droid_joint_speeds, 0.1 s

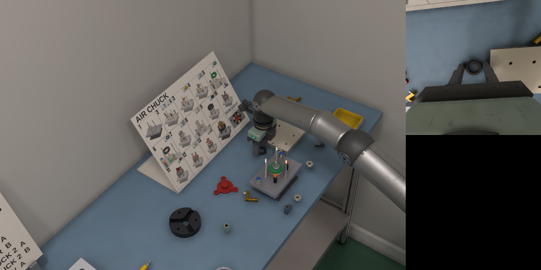R joints -10 68 -8 38 10 69 -17, 775 103 15, 8 4 -100, 36 -93 -1, 46. Torso joints 495. Base. Camera -197 790 1256, 64 -31 -70, -51 -85 -9

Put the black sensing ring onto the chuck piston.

[0.00, 0.01, 0.00, -0.01, 0.00, 0.00, 0.00, 0.59, 0.000, 0.000, 0.000, 0.00]
